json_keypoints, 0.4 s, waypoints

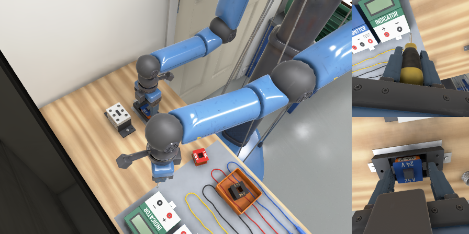R 396 -317 58, 0 0 -100, -22 -98 0, 63. L 631 -92 226, 0 0 -100, -73 -68 0, 30. Base. Camera 849 37 911, -48 -24 -85, -57 81 9
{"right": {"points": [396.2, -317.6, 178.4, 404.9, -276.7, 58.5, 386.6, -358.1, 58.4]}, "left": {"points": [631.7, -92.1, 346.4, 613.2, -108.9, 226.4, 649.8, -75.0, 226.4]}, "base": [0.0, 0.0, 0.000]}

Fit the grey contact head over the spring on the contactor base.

{"right": {"points": [362.6, -359.0, 197.9, 348.2, -319.6, 78.0, 376.4, -398.1, 77.9]}, "left": {"points": [631.2, -92.0, 347.0, 623.5, -98.8, 227.0, 638.5, -84.9, 227.0]}, "base": [0.0, 0.2, 0.000]}
